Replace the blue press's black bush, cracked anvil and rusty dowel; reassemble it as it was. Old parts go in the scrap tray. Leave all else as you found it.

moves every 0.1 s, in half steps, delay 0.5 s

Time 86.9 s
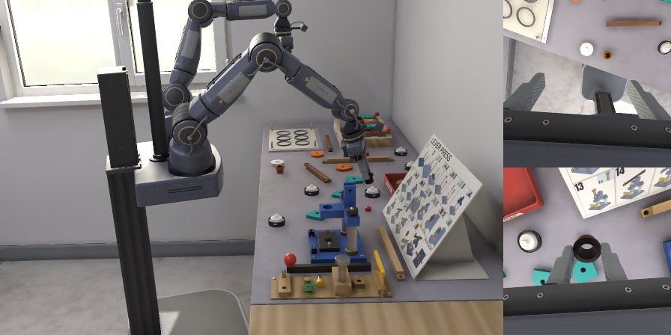C520 R588664662532595500477507403036e507558646 L527597789500600500524500403110e448538787

R582514567495468486500
R563518553496476489500
R546522535497482490500
R527530520
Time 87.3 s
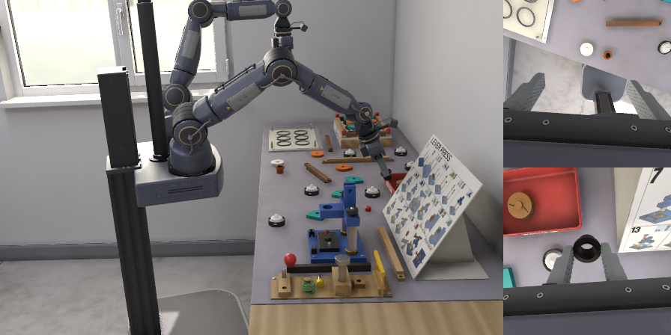C520 R606668677541591505501505400036e517570652 L527597789500600500524500403110e448538787

R511534508500496497500
R502522501
R498508499
hold
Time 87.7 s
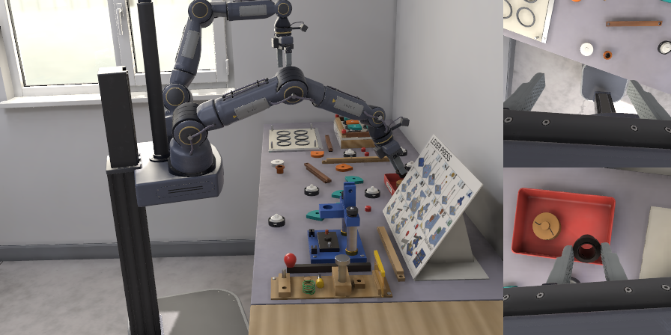C520 R621672690547588511521501402036e525586659 L527597789500600500524500403110e448538787

hold
hold
hold
hold
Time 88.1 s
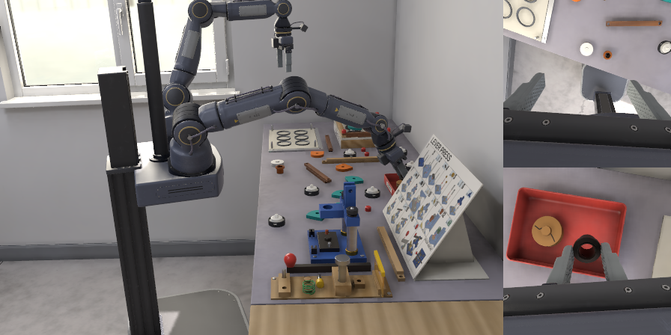C520 R624677692548587512525500403036e528594661 L527597789500600500524500403110e448538787

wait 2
R501512498500498500500
R504526498
R501542498
R500542500
R497540500
R498526499501500498510
R497514500501500498509
